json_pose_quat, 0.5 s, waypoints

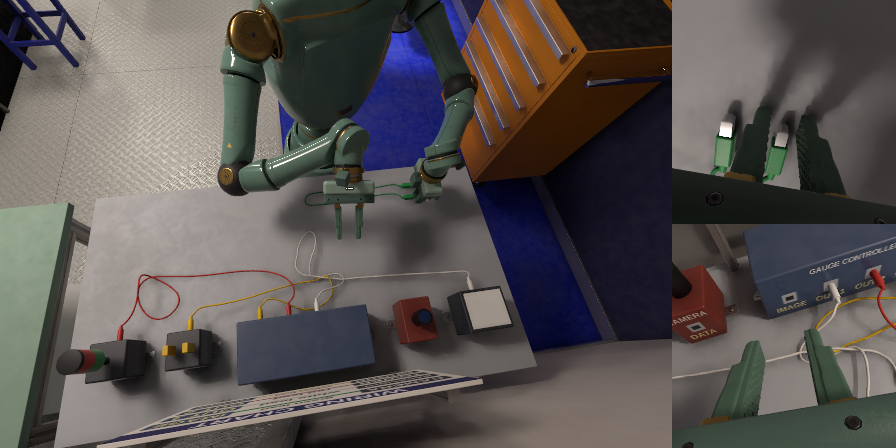R 556 -263 172, 71 -41 -57, -50 -86 0, 33. L 520 31 12, 0 0 -100, 89 -45 0, 22. Base. Camera 744 -453 840, -31 24 -92, 54 84 4
{"right": {"position": [0.556, -0.263, 0.172], "rotation": [0.121, 0.856, -0.231, 0.446], "gripper": 0.033}, "left": {"position": [0.520, 0.031, 0.012], "rotation": [0.002, 0.852, 0.524, -0.001], "gripper": 0.022}, "base": [0.000, 0.000, 0.000]}

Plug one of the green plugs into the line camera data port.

{"right": {"position": [0.555, -0.258, 0.172], "rotation": [0.120, 0.856, -0.231, 0.446]}, "left": {"position": [0.520, 0.030, 0.017], "rotation": [0.003, 0.852, 0.524, -0.005], "gripper": 0.000}, "base": [0.000, 0.000, -0.001]}
